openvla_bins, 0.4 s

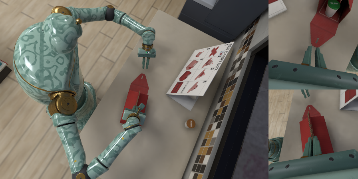R 7 105 1059, 8 -33 94, 96 27 2, 3. L 72 -151 1260, -8 87 49, -99 -3 -11, 12. Base. Camera 1180, 11 -32 -94

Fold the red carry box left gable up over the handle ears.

128 128 128 128 128 128 1 126 132 147 127 128 128 16 128 128 128
